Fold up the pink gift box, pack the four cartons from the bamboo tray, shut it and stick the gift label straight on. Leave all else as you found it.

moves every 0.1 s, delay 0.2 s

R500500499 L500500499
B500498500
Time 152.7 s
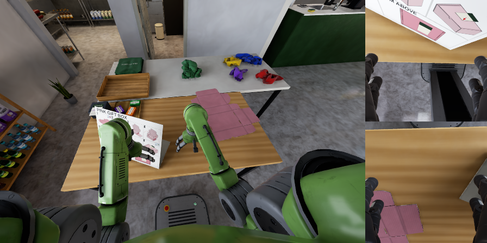C552 R512644325500600500401500489126t518426647i518574647m482574647r482426647e544608260 L445644308500600500599500511126t518574647i518426647m482426647r482574647e449608236

B500492501
B500484503
B499476504
L505498500 B499468505
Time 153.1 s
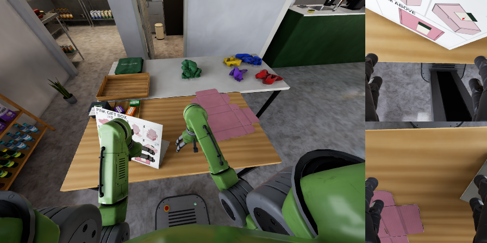C552 R512644325501600500401501489126t518426647i518574647m482574647r482426647e544608260 L445644308501600500599499511126t518574647i518426647m482426647r482574647e450608236

B499460505
B499454507
B499449508
B499444508
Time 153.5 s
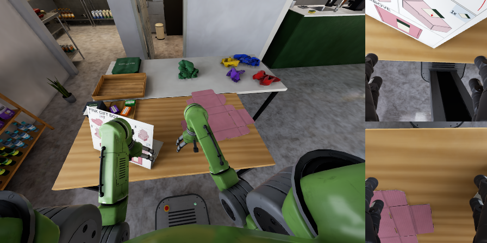C552 R512644325500600500401500489126t518426647i518574647m482574647r482426647e542608260 L445644308500600500599500511126t518574647i518426647m482426647r482574647e447608236

B499439509
B499436509
B499435510
B498433510
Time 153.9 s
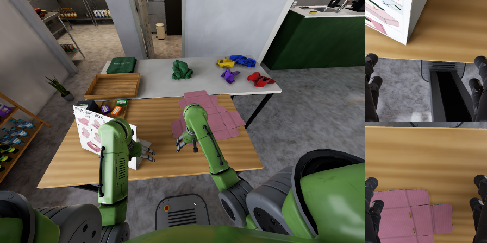C552 R512644325500600500401500489126t518426647i518574647m482574647r482426647e541608260 L445644308500600500599500511126t518574647i518426647m482426647r482574647e446608236

B498432510
B499434510
B499436510
B499438509
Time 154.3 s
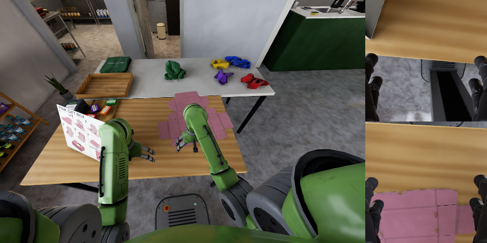C552 R512644325500600500401500489126t518426647i518574647m482574647r482426647e540608260 L445644308500600500599500511126t518574647i518426647m482426647r482574647e445608236

B499442508
B499446508
B499453507
R498499499 B499458506
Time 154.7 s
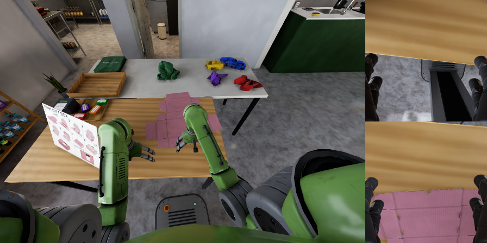C552 R511644325500600500401500489126t518426647i518574647m482574647r482426647e540608260 L444644308500600500599500511126t518574647i518426647m482426647r482574647e446608236

B499465505
B499472504
B499481503
B500489502
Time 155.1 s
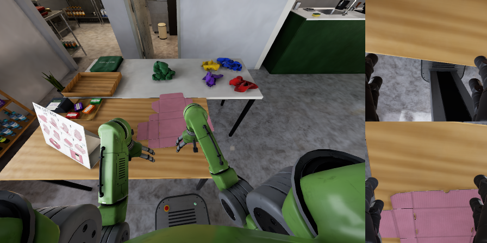C552 R511644325500600500401500489126t518426647i518574647m482574647r482426647e541608260 L444644308500600500599500511126t518574647i518426647m482426647r482574647e447608236

hold
hold
hold
hold
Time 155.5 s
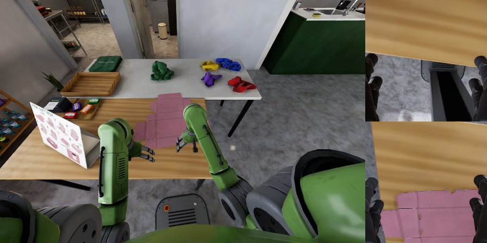C552 R511644325500600500401500489126t518426647i518574647m482574647r482426647e543608260 L444644308500600500599500511126t518574647i518426647m482426647r482574647e448608236

hold
hold
hold
hold
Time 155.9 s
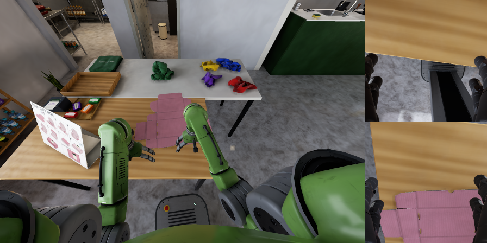C552 R512644325500600500401500489126t518426647i518574647m482574647r482426647e544608260 L445644308500600500599500511126t518574647i518426647m482426647r482574647e449608236

hold
R500500503500503501500t500501500i500499500m500499500r500501500 L477499512503499509500t500499500i500501500m500501500r500499500
R501500507500505503500t500507500i500494500m500494500r500506500 L453498526506499519500t500493500i500507500m500507500r500493500
R502501509500506504500t500512500i500488500m500488500r500512500 L440493534508498525500t500488500i500512500m500512500r500488500
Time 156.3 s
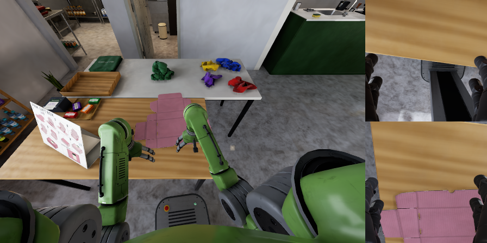C552 R512644325500600500401500489126t518426647i518574647m482574647r482426647e544608260 L444644309499600500599501511126t518574647i518426647m482426647r482574647e449608236

R503501510500506504500t500511500i500489500m500489500r500511500 L434486538510498528500t500489500i500512500m500511500r500488500
R503500511500507504500t500509499i500489499m500489499r500511499 L433477539511499529500t500491500i500511500m500511500r500489500
R503500512500508505500t500506500i500489500m500489500r500511500 L435469537511499529500t500494500i500511500m500511500r500489500
R503499512500508505500t500505500i500489500m500489500r500511500 L436458538513500532500t500495500i500511500m500511500r500489500
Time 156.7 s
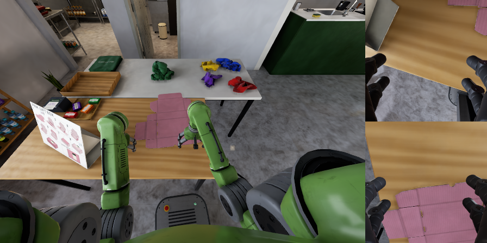C552 R512644329494600500400494498108t518438647i518562647m482562647r482438647e543609262 L417640324464592512593534516107t518562647i518438647m482438647r482562647e448613246

R504499513500508505500t500505500i500488500m500488500r500512500 L438448539514501534500t500495500i500511500m500511500r500489500
R505499514501509505500t500506500i500489500m500489500r500511500 L443436541515503536500t500493500i500511500m500511500r500489500
R506499515501509505500t500508500i500489500m500489500r500511500 L450429540515505537500t500492500i500511500m500511500r500489500
R507497517501510506500t500509500i500488500m500488500r500512500 L463423539514508537500t500492500i500512500m500511500r500488500
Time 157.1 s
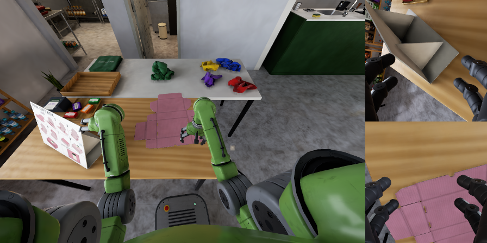C552 R514644335487599501401487511087t518445647i518548647m482548647r482452647e543609265 L389620342428564526569568525088t518555647i518451647m482451647r482549647e446617258

R508497518501510506500t500509500i500488500m500488500r500512500 L476420537514510536500t500492500i500512500m500512500r500488500
R509497518501510506500t500509500i500488500m500488500r500512500 L491417537514513537500t500491500i500512500m500512500r500488500
R510496518501510506500t500509500i500488500m500488500r500512500 L506416537513516538500t500491500i500512500m500512500r500488500
R512495519502510506500t500511500i500488500m500488500r500512500 L524421536511520538500t500490500i500513500m500513500r500487500
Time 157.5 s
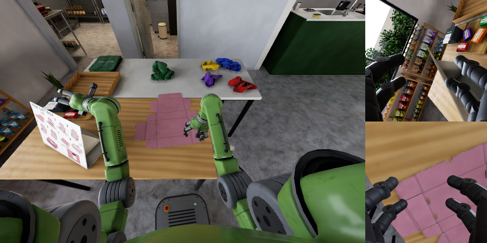C552 R517643343479598504406479525064t518456647i518535647m482535647r482465647e544610269 L374587360411514544531588536064t518545647i518465647m482464647r482535647e444619267

R513495520502510506500t500512500i500494500m500494500r500506500 L539429534509523538500t500488500i500507500m500511500r500494500
R514495520502511506500t500512500i500494500m500494500r500506500 L548443532505525538500t500488500i500506500m500506500r500494500
R514494519502510506500t500512500i500496500m500496500r500504500 L550457530501526538500t500487500i500504500m500504500r500496500
R513494516502509505500t500503499i500493498m500493498r500507498 L545476525497523532500t500497499i500507498m500506498r500493498
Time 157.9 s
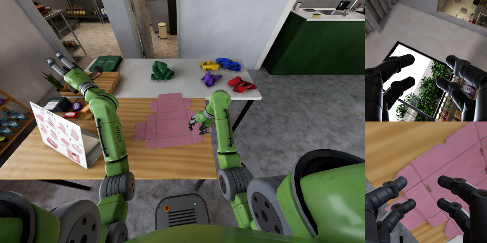C552 R521641352471595510413470538039t518469647i518524647m482524647r482476647e545610273 L386553376434463565494589545039t518532647i518477647m482478647r482524647e442619272

R511495513502507504500t500510497i500482494m500482494r500518494e504504509 L539490518495520526500t500490496i500518494m500517494r500482494e498487493
R511496511502507504500t500503500i500499500m500499500r500501500 L536497514494518524500t500496500i500500499m500500499r500499500
R513494514502508505500t500507498i500493498m500494498r500507498 L546514521486523528500t500492498i500506498m500506498r500494498
R517493518502509505500t500499502i500509503m500509503r500491503 L550533524479525530500t500501502i500491503m500491503r500509503
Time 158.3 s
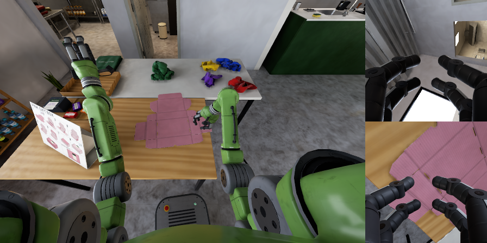C552 R526640359466593516421462548017t518479645i518512644m482512644r482488644e547611277 L404543385473444578472582550017t518521645i518488644m482488644r482512644e441615270

R520492519502510505500t500499501 L542544516478524528500t500501501
R521491519503510506500 L534554508476522526500
R521491517503510506500 L523563499473519524500
R521491515503509505500 L513567492471516522500
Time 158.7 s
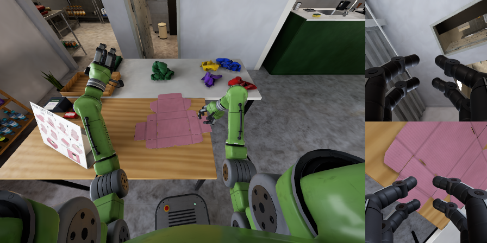C552 R534637367461589523431455557022t518480646i518518646m482518646r482482646e550611281 L424559393522468592453579539022t518520646i518482646m482482646r482518646e437615272

R521490514503509504500 L503567486471513520500
R521490515503509504500 L495565481472510518500
R521491514503509504500 L487562477472508517500
R520491512503508504500 L481558473472507517500
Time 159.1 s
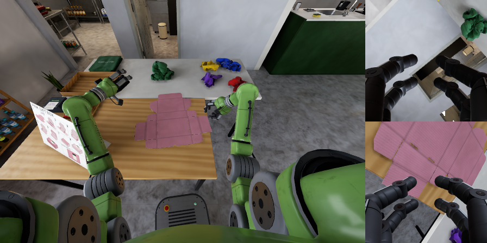C552 R543633374458585532443448564024t518480647i518520647m482520647r482480647e553610284 L429589390544516589435574519023t518520647i518480647m482480646r482520647e434612272

R519492510502507504500 L477552468473505516500
R519492509502507504500 L473547465475503515500
R518492508503506503500 L472540465477502513500
R515493507502505502500 L473533467479501512500
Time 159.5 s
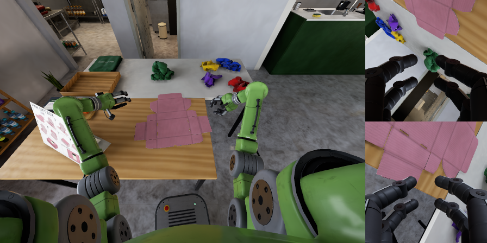C552 R552630380457581540454443568024t518480647i518520647m482520647r482480647e557609286 L420615378541558570420559498023t518520647i518480647m482480646r482520647e431609272

R510495504501504501500 L482520478486501508500
R504498501501502501500 L493507491
hold
hold
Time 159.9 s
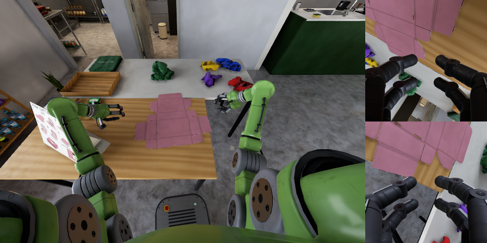C552 R557627383458579544460440569024t518480647i518520647m482520647r482480647e560608288 L410627366532578553412546486023t518520647i518480647m482480646r482520647e429606272

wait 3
R500499498 L501498499
hold
hold
Le504485495
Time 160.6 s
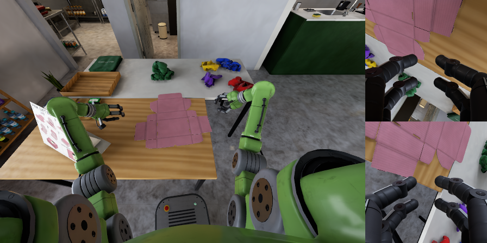C552 R557627383457579545461439569024t518480647i518520647m482520647r482480647e560608288 L410627366532579553412545486023t518520647i518480647m482480646r482520647e429606273

Le504485495
Re500501501 Le502489497
hold
R500500499e500502502 L500501498e500500500
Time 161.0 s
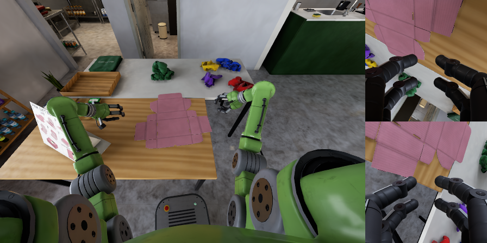C552 R557627383457579545461439569024t518480647i518520647m482520647r482480647e560608288 L410627367532579553412545486023t518520647i518480647m482480646r482520647e430603272

R500505499e500507502 L500506499e500507501
R500513499e500513501 L500513499e500513501
R500521499e500518500 L500521499e500518500
R500521499e500519500 L500521499e500519500
